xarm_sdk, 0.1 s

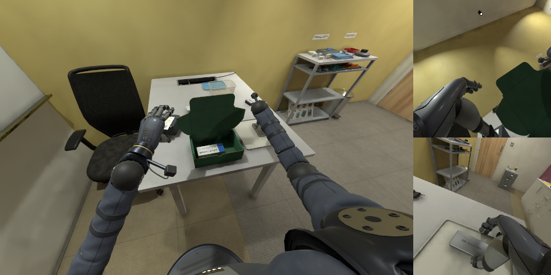R 611 -521 783, 31 -4 -95, -14 -99 0, 56, tips 15 11 125, 24 83 125, 6 82 125, -10 40 66, -22 39 60. L 542 -14 976, 74 -42 -53, -46 26 -85, 96, tips 15 12 123, 21 -106 124, 4 -106 125, -13 -107 122, -28 -104 102. Camera 128 -25 1305, 67 -22 -71, -31 -95 0
right.set_servo_cartesian([610.9, -521.1, 783.5, -179.8, -18.0, -8.4])
right.set_gripper_position(498)
right.move_thumb(15.1, 11.3, 124.6)
right.move_index(23.6, 82.6, 125.1)
right.move_middle(6.4, 82.4, 125.1)
right.move_ring(-10.2, 40.4, 66.3)
right.move_little(-21.7, 39.4, 59.9)
left.set_servo_cartesian([542.2, -14.4, 976.5, -122.1, 0.0, -119.8])
left.set_gripper_position(850)
left.move_thumb(15.1, 12.0, 123.1)
left.move_index(21.1, -105.6, 124.2)
left.move_middle(4.0, -106.2, 125.3)
left.move_ring(-12.6, -106.9, 121.5)
left.move_little(-28.1, -104.4, 102.2)

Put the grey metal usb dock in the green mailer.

right.set_servo_cartesian([617.4, -522.2, 762.2, -179.9, -18.1, -8.3])
right.set_gripper_position(499)
right.move_thumb(15.3, 11.0, 124.6)
right.move_index(23.6, 83.3, 125.6)
right.move_middle(6.4, 82.9, 125.9)
right.move_little(-21.4, 39.4, 60.0)
left.set_servo_cartesian([542.1, -14.5, 976.5, -122.1, 0.0, -119.8])
